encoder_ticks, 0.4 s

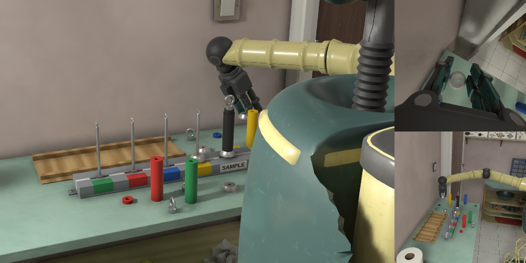R joints 95 31 80 68 68 97 112, 968 -317 86, 12 -51 -85, -97 -24 1, 39. Torso joints 550. Base. Camera -543 506 709, 85 -37 -38, -39 -92 2
3123,2398,2958,2822,2819,3150,3327,39,550,0,0,2048

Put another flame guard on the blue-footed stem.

3179,2415,2975,2936,2852,3166,3266,37,547,0,0,2048
